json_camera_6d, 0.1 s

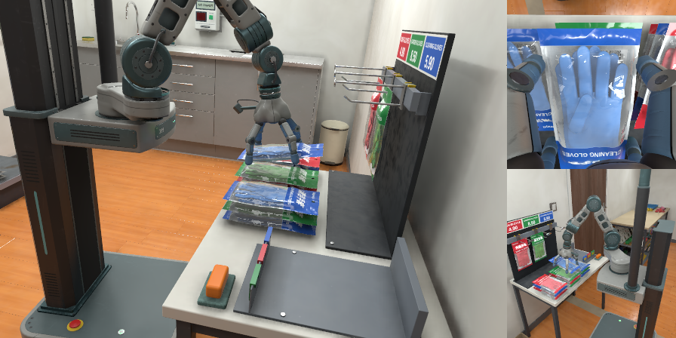R 64 -50 1052, 10 93 35, 83 -27 48, 160, tips 0 -91 156, 89 0 157, 0 91 156, -90 0 157. Base. Camera 489, 7 -92 -38
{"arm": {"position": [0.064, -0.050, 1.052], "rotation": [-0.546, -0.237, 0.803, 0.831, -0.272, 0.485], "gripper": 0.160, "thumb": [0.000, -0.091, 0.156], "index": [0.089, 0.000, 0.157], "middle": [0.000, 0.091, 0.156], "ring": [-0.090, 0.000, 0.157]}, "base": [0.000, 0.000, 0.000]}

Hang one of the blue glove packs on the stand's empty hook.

{"arm": {"position": [0.071, -0.062, 1.025], "rotation": [-0.523, -0.129, 0.842, 0.809, -0.385, 0.444], "gripper": 0.148, "thumb": [0.000, -0.085, 0.158], "index": [0.079, 0.000, 0.160], "middle": [0.000, 0.079, 0.160], "ring": [-0.079, 0.000, 0.160]}, "base": [0.000, 0.000, 0.000]}
